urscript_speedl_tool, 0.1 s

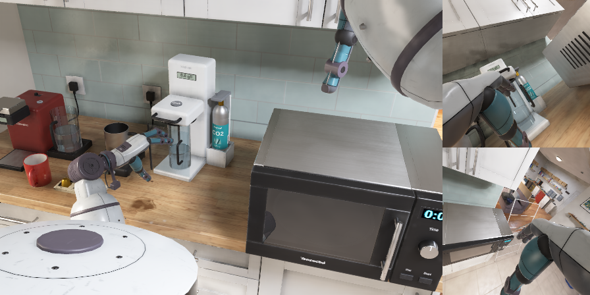R 221 199 571, 0 100 0, 86 0 50, 119, tips 21 -14 152, 30 130 154, 6 130 155. L -196 698 1127, 50 67 55, -45 75 -49, 119, tips 21 14 151, 30 -130 154, 6 -127 155. Camera 822, 1 50 87, 100 -2 0

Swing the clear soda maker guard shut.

speedl(in_tool([0.000, 0.000, 0.000, 0.00, 0.00, 0.00]), a=5) # right
rq_move(0) # right
set_thumb([0.000, 0.000, 0.000]) # right
set_index([0.000, 0.000, 0.000]) # right
set_middle([0.000, 0.000, 0.000]) # right
speedl(in_tool([0.022, 0.053, -0.119, 0.00, 0.00, 0.00]), a=5) # left
rq_move(0) # left
set_thumb([0.000, 0.000, 0.000]) # left
set_index([0.000, 0.000, 0.000]) # left
set_middle([-0.002, -0.015, -0.001]) # left
